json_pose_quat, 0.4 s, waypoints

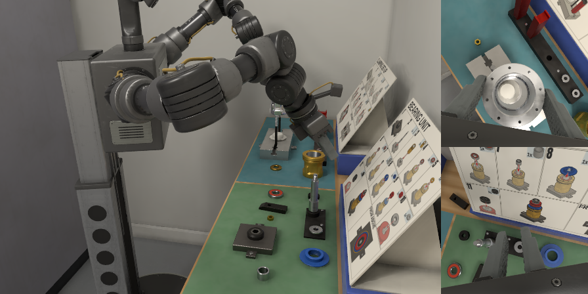R 549 -401 243, 54 8 -84, 14 -99 0, 19. L 551 227 227, 44 22 -87, 45 -89 0, 74. Base. Camera 260 -1233 608, 3 93 -37, 100 -5 -4
{"right": {"position": [0.549, -0.401, 0.243], "rotation": [0.021, -0.957, -0.066, -0.283], "gripper": 0.019}, "left": {"position": [0.551, 0.227, 0.227], "rotation": [0.060, -0.941, -0.225, -0.247], "gripper": 0.074}, "base": [0.000, 0.000, 0.000]}

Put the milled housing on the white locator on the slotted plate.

{"right": {"position": [0.550, -0.399, 0.244], "rotation": [0.020, -0.957, -0.066, -0.283]}, "left": {"position": [0.550, 0.226, 0.168], "rotation": [0.058, -0.940, -0.233, -0.244], "gripper": 0.064}}
